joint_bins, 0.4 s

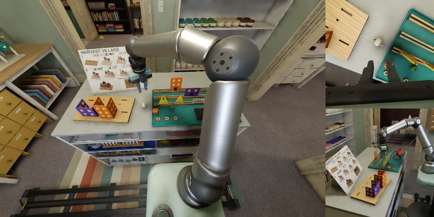R joints 11 26 54 92 -22 73 16, 483 247 174, 0 1 -100, 51 -86 0, 26. Torso joints 484. Base. Head -2 51. Camera 8 148 589, 62 -2 -78, -3 -100 0

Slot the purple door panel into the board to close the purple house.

177 127 142 140 124 123 41 61 128 128 128 128 128 128
